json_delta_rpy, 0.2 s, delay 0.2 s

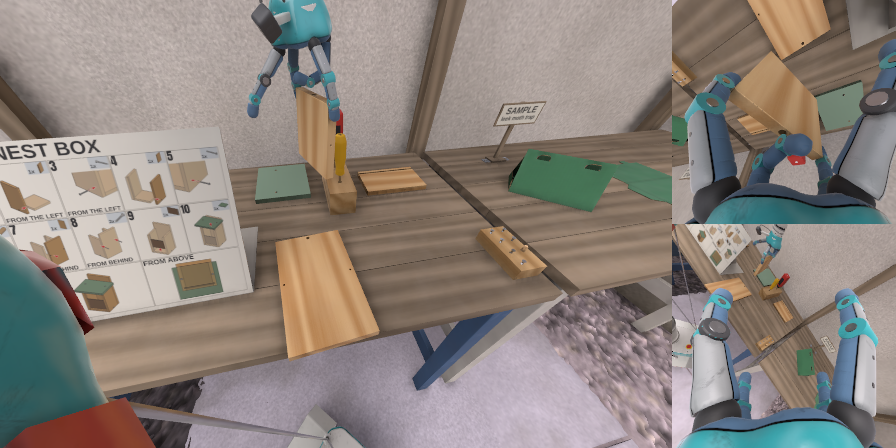R 398 -326 1435, 27 85 -46, 94 -34 -6, 126, tips 0 -73 123, 72 0 123, 0 72 123, -72 0 123. L 452 307 1147, 15 -6 -99, -89 42 -16, 67, tips 0 98 105, 63 0 123, 0 17 79, -64 0 124. Base. Head 35 42. Camera 144 48 1244, 61 43 -67, 57 -82 0

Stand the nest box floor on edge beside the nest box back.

{"left": {"position": {"x": 0.3, "y": -8.5, "z": -6.6}, "rotation": {"roll": 0.1, "pitch": 0.1, "yaw": -7.8}, "grip": 0.54}}
